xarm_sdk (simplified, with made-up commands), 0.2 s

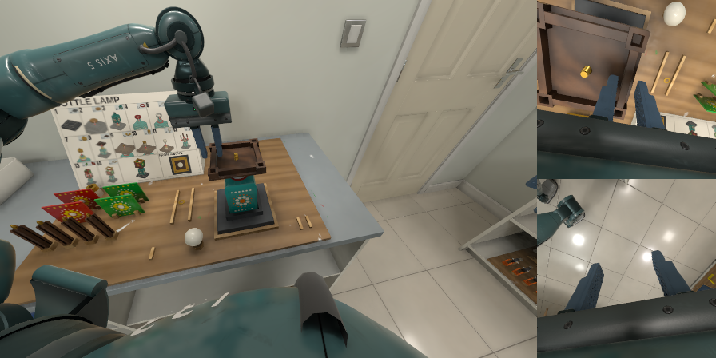R 379 -361 271, 0 1 -100, 88 -47 0, 63. L 421 216 242, 0 -1 -100, -40 92 -1, 23. Base. Head 12 43. Camera 111 17 476, 72 15 -68, 21 -98 0
right.set_servo_cartesian([378.7, -360.7, 271.1, -179.9, -0.4, 62.0])
right.set_gripper_position(484)
left.set_servo_cartesian([421.1, 216.4, 242.2, -179.7, -0.3, -156.4])
left.set_gripper_position(179)
base.move(0.0, 0.0, 0.0)
head.move(12.0, 42.9)

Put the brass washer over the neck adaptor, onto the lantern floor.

right.set_servo_cartesian([378.6, -360.7, 271.3, -180.0, -0.5, 62.0])
left.set_servo_cartesian([421.3, 227.5, 260.4, -179.7, -0.3, -152.8])
base.move(0.1, -0.2, 0.0)
